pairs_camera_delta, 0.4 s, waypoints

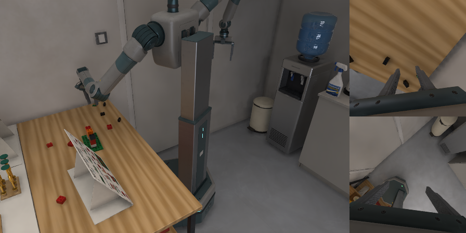R 364 -453 2050, 0 85 53, 96 14 -22, 128. L -609 -101 1967, 7 77 64, -94 -16 29, 54. Base. Camera 1030, 0 -85 -53

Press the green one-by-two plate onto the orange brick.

R: position x=+0 y=+0 z=+0 | L: position x=-21 y=-17 z=+88 rotation rx=+1.2 ry=-17.4 rz=-10.0 | base forward=+0 left=+0 turn_left=+0.0
